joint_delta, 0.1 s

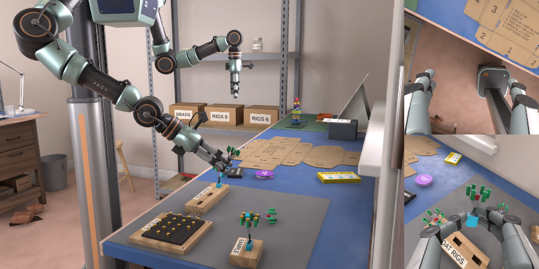R joints -38 37 98 36 -7 71, 371 -406 103, 77 8 -63, 28 -93 22, 14, tips 0 -15 145, 12 14 145, -12 17 146. L joints 3 18 109 19 -111 96, 420 312 209, 0 0 -100, 0 -100 0, 126, tips 0 75 145, 12 -74 147, -12 -74 147. Torso joints 830. Base. Camera 383 -1301 389, -7 97 -22, 100 6 -3

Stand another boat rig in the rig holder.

R475440473550627424486t500509497i500496498m500491497 B500500500
